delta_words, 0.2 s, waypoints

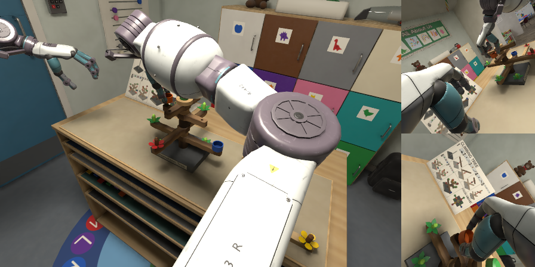R -104 333 677, 26 97 -3, 10 0 99, 19, tips 22 31 153, 23 86 155, 8 55 78. L -439 329 762, 40 91 14, -86 42 -30, 74, tips 22 -11 153, 34 -105 155, 9 -105 155. Base. Camera 572, 4 59 80, 100 -7 0

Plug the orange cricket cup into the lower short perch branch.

R down 9 close 15t501508499i501491499m500500500 L right 0t500500500m500500500 B500500500
